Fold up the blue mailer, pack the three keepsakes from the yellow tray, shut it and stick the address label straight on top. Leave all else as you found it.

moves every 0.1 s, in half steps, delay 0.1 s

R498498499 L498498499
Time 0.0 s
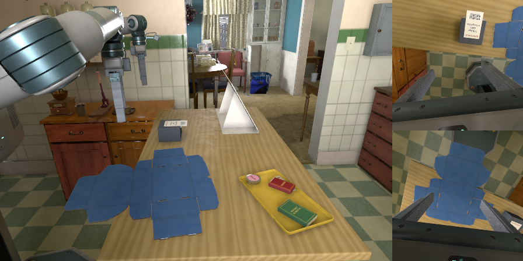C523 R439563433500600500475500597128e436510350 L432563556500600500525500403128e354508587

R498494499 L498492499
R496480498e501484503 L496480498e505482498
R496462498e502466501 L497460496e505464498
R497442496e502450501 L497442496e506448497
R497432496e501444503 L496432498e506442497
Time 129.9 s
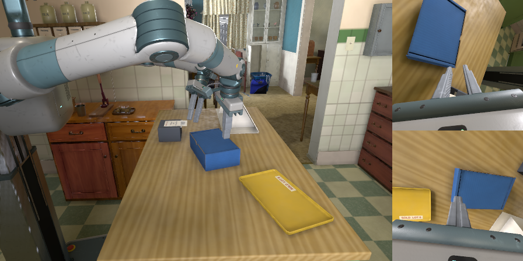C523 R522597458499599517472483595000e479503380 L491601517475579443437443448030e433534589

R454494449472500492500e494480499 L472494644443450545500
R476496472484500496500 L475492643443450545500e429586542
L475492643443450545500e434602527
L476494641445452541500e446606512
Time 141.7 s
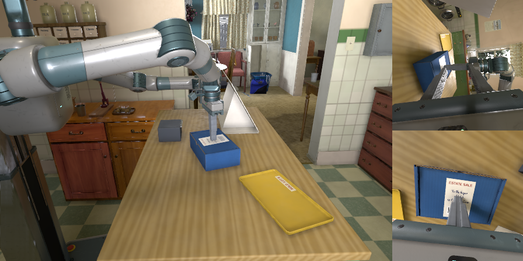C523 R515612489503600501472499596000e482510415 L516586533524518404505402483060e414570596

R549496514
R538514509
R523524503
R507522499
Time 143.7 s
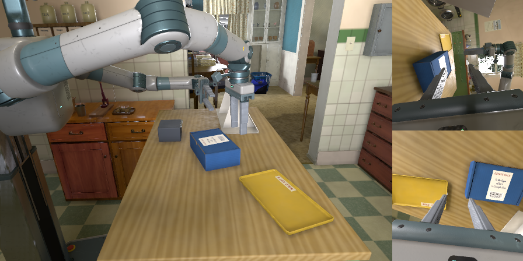C523 R535588452504600502471499596060e479499387 L516585532524517404505402483060e414570596

R504490475
hold
R499498497
hold
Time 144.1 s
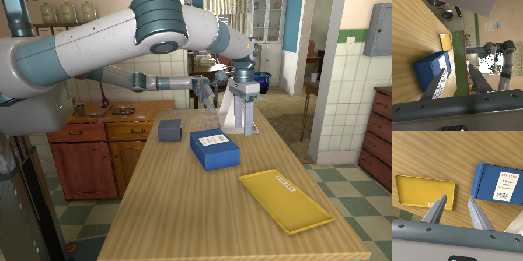C523 R537586446504600502471500596060e479499382 L516586532524518404505402483060e414570596

hold
hold
hold
hold
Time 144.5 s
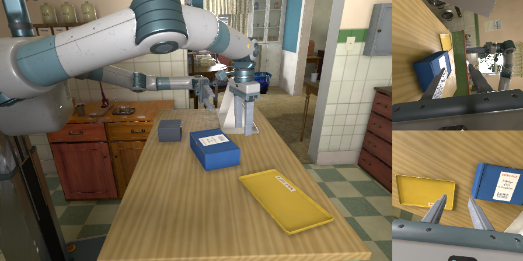C523 R537586445504600501472500596060e479499382 L516586532524518404505402483060e414570596

hold
hold
hold
hold
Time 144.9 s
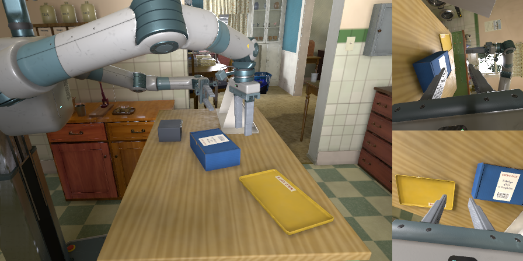C523 R537586446504600501472500596060e479499382 L516586532524517404505402483060e414570596

done
